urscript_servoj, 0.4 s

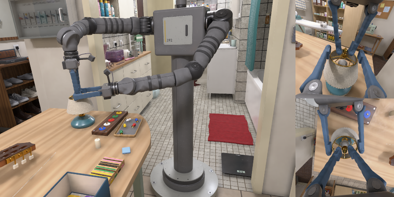R joints 96 45 -106 75 -112 96 -125, 623 -345 174, 0 0 -100, 82 58 0, 21. L joints 48 -10 -70 55 12 1 -151, 622 -341 162, 50 -86 -6, -87 -50 0, 91. Camera 1359 396 453, -85 -42 -32, -42 90 -6
servoj([1.6749, 0.7779, -1.8452, 1.3029, -1.9514, 1.6762, -2.1896]) # right
rq_move(213) # right
servoj([0.8402, -0.1795, -1.2209, 0.9574, 0.2087, 0.0188, -2.6400]) # left
rq_move(68) # left

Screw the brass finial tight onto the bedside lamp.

servoj([1.6394, 0.7848, -1.7812, 1.3033, -2.0038, 1.7158, -1.4660]) # right
rq_move(232) # right
servoj([0.8410, -0.1824, -1.2277, 0.9450, 0.2083, 0.0236, -2.6373]) # left
rq_move(73) # left
